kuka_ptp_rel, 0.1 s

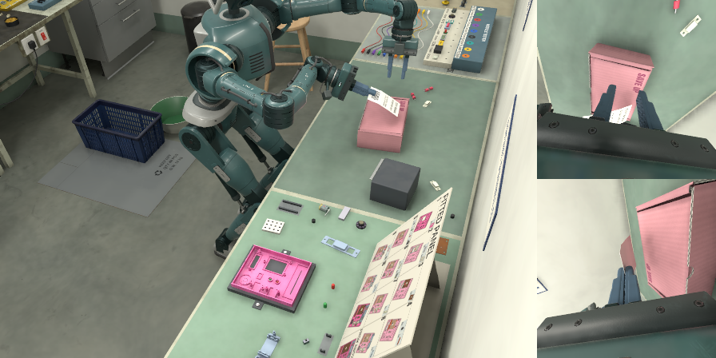R joints 91 27 -97 122 17 -87 5, 520 -29 157, 93 11 -34, -34 -4 -94, 0. L joints 98 23 -81 66 100 -93 -39, 569 96 166, 2 -24 -97, 99 11 0, 34. Torso joints 279. Base. Camera 836 -1424 1082, -34 66 -67, 91 40 -6

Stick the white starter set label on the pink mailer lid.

R: PTP_REL {A1 -1.17, A2 0.08, A3 -0.93, A4 -0.62, A5 -1.66, A6 0.91, A7 0.44}
L: PTP_REL {A1 -0.37, A2 -3.42, A3 0.03, A4 -2.94, A5 -0.73, A6 0.53, A7 0.31}
